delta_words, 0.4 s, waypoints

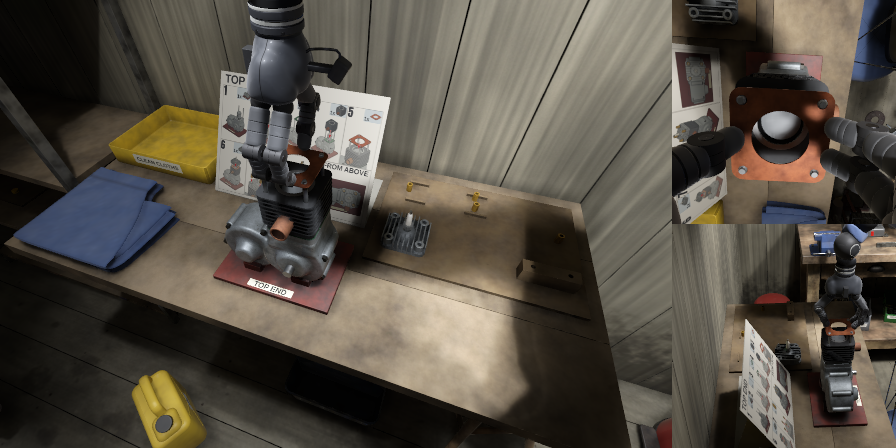R -68 305 419, -1 100 1, -34 0 -94, 67, tips 0 -45 171, 15 44 173, -15 44 173. Base. Camera 605, 0 74 68, 100 0 0

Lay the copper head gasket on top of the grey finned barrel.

R down 26 tipnear 1 close 14t500508499i500495499m500495500 B500501500
